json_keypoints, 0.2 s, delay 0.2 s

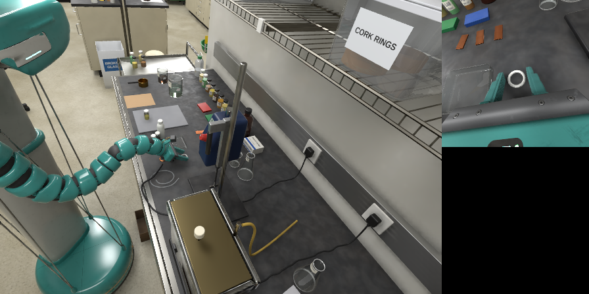R 474 391 915, 54 60 -59, 74 -67 0, 44. Camera 857 -380 1785, -19 71 -68, 93 36 12
{"arm": {"points": [409.1, 319.3, 986.1, 450.6, 412.4, 915.2, 498.1, 369.1, 915.2]}}

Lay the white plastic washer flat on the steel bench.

{"arm": {"points": [411.1, 320.9, 985.6, 452.7, 414.0, 914.7, 500.2, 370.6, 914.8]}}
